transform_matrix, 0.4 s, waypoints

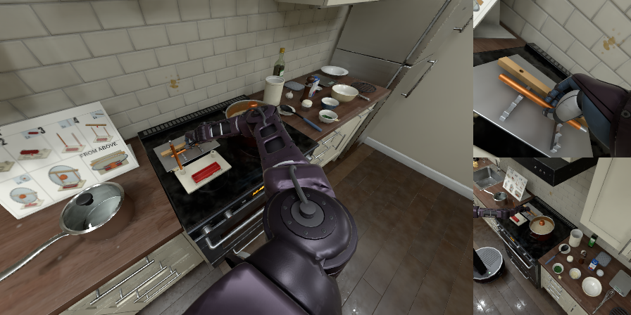R 625 -371 34, 24 6 -97, 95 -24 22, 7, tips 13 29 104, 20 49 106, 5 49 105, -8 34 52, -17 33 47. Base. Camera 100 -66 576, 41 -53 -74, -79 -61 0
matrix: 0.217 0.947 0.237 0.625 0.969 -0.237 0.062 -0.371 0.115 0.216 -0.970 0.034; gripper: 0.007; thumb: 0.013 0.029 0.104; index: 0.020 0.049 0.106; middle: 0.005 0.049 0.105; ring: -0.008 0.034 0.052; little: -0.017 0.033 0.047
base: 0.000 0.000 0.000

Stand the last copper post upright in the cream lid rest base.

matrix: 0.136 0.949 0.283 0.616 0.990 -0.122 -0.066 -0.374 -0.028 0.289 -0.957 0.095; gripper: 0.000; thumb: 0.015 0.043 0.099; index: 0.018 0.041 0.103; middle: 0.004 0.043 0.103; ring: -0.008 0.034 0.050; little: -0.017 0.033 0.044
base: 0.000 0.000 -0.001
